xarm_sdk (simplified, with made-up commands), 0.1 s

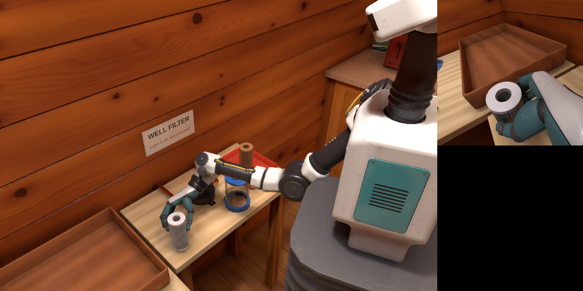R 525 -5 93, -32 69 -65, 90 43 0, 49, tips 16 16 125, 21 80 125, 4 81 125, -13 77 122, -27 75 110. Base. Camera 59 612 956, 36 -73 -58, -91 -42 -4
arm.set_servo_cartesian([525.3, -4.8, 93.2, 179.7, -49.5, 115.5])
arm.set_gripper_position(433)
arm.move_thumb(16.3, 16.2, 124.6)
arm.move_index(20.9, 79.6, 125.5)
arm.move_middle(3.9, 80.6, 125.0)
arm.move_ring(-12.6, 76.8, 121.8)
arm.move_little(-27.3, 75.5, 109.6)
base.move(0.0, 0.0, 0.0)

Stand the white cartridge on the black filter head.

arm.set_servo_cartesian([525.4, -5.4, 126.6, 179.7, -49.6, 115.5])
arm.set_gripper_position(301)
arm.move_thumb(17.3, 50.2, 114.6)
arm.move_index(20.9, 56.5, 120.5)
arm.move_middle(3.9, 67.6, 122.0)
arm.move_ring(-11.8, 71.2, 120.9)
arm.move_little(-27.2, 74.4, 109.5)
